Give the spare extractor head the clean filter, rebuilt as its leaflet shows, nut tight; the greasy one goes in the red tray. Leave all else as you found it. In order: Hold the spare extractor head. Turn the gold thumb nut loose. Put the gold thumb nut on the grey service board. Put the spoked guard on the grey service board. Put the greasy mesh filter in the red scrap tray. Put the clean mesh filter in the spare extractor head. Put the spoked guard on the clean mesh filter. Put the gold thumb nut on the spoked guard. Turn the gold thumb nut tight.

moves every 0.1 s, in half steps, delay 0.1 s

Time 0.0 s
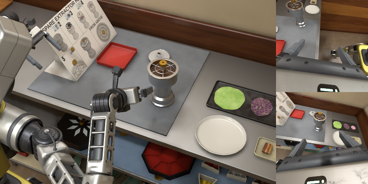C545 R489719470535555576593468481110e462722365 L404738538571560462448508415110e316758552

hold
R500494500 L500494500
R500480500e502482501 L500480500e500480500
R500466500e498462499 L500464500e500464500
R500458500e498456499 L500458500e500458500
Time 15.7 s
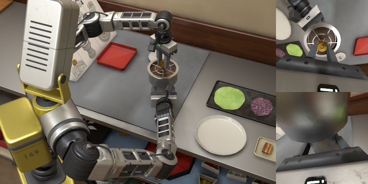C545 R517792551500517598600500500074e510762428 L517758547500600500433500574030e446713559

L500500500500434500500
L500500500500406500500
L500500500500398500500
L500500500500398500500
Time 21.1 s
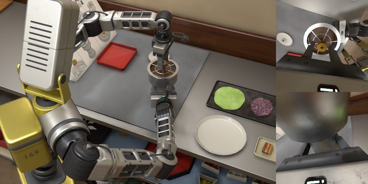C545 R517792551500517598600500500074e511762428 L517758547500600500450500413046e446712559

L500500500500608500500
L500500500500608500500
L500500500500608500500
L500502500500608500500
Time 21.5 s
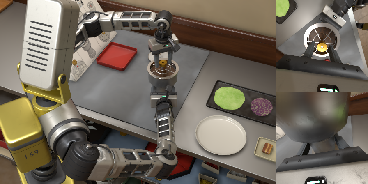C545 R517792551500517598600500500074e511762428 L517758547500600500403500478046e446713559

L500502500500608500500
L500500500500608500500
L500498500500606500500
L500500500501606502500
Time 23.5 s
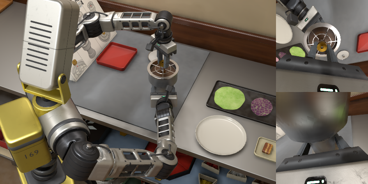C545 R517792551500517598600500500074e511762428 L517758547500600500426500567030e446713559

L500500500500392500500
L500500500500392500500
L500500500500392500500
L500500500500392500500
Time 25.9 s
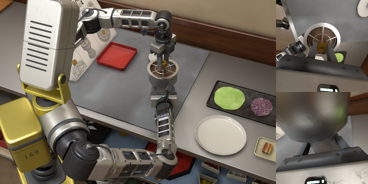C545 R517792551500517598600500500074e511761428 L517758547500600500551500586030e445708559

L500500500500478500500
hold
hold
L500500500500502500516
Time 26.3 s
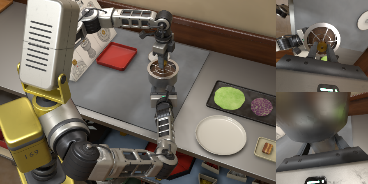C545 R517792551500517598600500500074e511761428 L517758547500600500543500590030e445708559

hold
hold
hold
L500500500500506500500
L500500500500544500500
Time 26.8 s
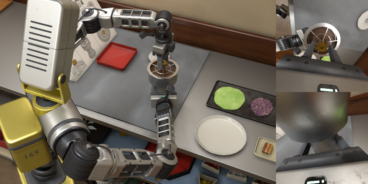C545 R517792551500517598600500500074e511761428 L517758547500600500544500590046e445708559

L500500500500586500500
L500500500500604500500
L501500502500608500500
L501500502500608500500
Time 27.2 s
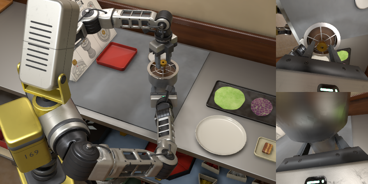C545 R517792551500517598600500500074e511761428 L517758547500600500583500555046e446709559

L500500500500608500500
L499500498500608500500
L500500500502608499500
L500500500502608499500
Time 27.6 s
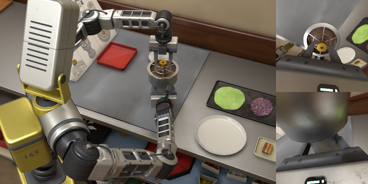C545 R517792551500517598600500500074e511762428 L517758547500600500594500466046e446710559

L500500500500608500500
L500500500500608500500
L500500500500608500500
L500500500500608500500
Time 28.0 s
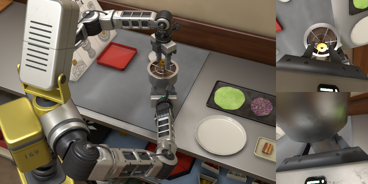C545 R517792551500517598600500500074e511762428 L517758547500600500539500408046e446711559

L500500500500606500500
L500500500500606500500
L500500500500608500500
L500500500500608500500
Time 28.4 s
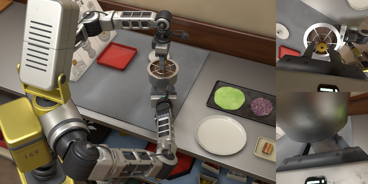C545 R517792551500517598600500500074e511762428 L517758547500600500460500409046e446712559

L500500500500608500500
L500500500500608500500
L500500500500608500500
L500502500500608500500
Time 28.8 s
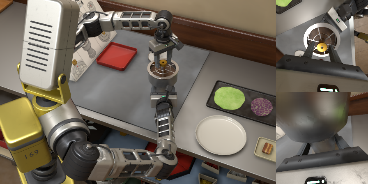C545 R517792551500517598600500500074e511762428 L517758547500600500405500468046e446713559

L500502500500608500500e500496500
L500500500500608500500
L501498502500608500500
L501500502500608500500
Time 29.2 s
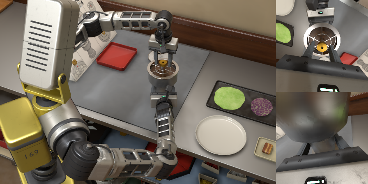C545 R517792551500517598600500500074e511761428 L517758547500600500412500548046e446713559

L500500500500608500500
L499500498500608500500
L500500500500600500500
L500500500500562500500
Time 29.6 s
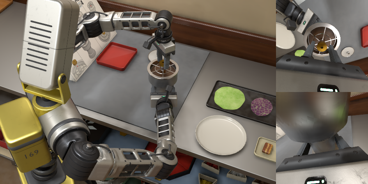C545 R517792551500517598600500500074e511761428 L517758547500600500475500597046e446713559

hold
hold
hold
L500500500500500500460
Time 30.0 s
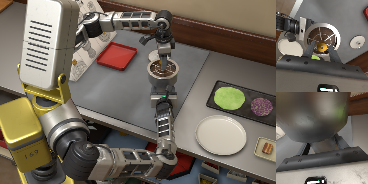C545 R517792551500517598600500500074e511761428 L517758547500600500492500600046e446714559

L500500500500500500460
L500500500500500500470
hold
L501500502500476500500
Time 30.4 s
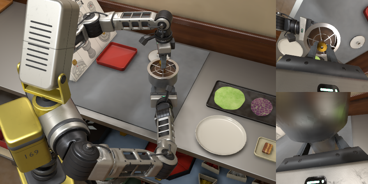C545 R517792551500517598600500500074e511761428 L517758547500600500492500600030e446713559

L501500502500432500500
L500500500500402500500
L500500500500392500500
L500500500500392500500
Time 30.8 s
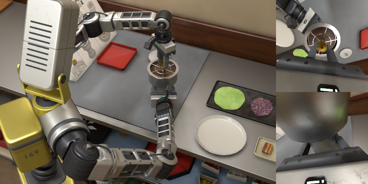C545 R517792551500517598600500500074e511761428 L517758547500600500442500581030e446713559

L500500500500392500500
L501500502500392500500
L501500502500392500500e499488498
L500500500500392500500
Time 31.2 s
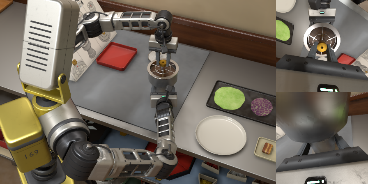C545 R517792551500518598600500500074e511761428 L517758547500600500401500513030e446713559

L500500500500392500500
L500500500500392500500
L500500500500392500500
L500500500500392500500
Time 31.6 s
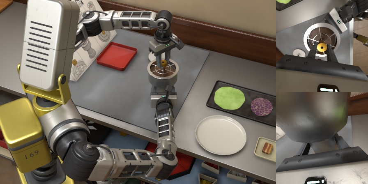C545 R517792551500517598600500500074e511762428 L517758547500600500430500428030e446711559

L500500500500392500500
L500500500500392500500
L500500500500392500500
L500500500500392500500
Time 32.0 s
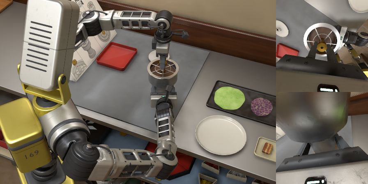C545 R517792551500517598600500500074e511762428 L517758547500600500505500400030e446711559

L500500500500392500500
L500500500500392500500
L500500500500392500500
L500500500500392500500
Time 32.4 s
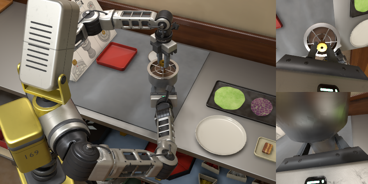C545 R517792551500517598600500500074e511762428 L517758547500600500570500429030e446710559

L500500500500392500500
L500500500500392500500
L500500500500392500500
L500500500500392500500
